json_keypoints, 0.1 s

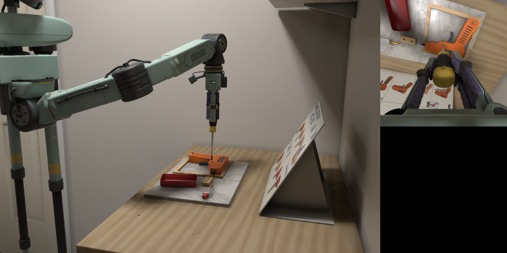R 614 435 212, 0 0 -100, -52 85 0, 31. Camera 1294 -687 449, -56 80 -21, 82 57 0
{"arm": {"points": [614.2, 434.4, 332.2, 626.9, 412.9, 212.1, 600.7, 456.1, 212.3]}}

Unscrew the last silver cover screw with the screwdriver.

{"arm": {"points": [614.1, 434.2, 336.2, 615.3, 424.2, 216.2, 612.3, 444.7, 216.3]}}
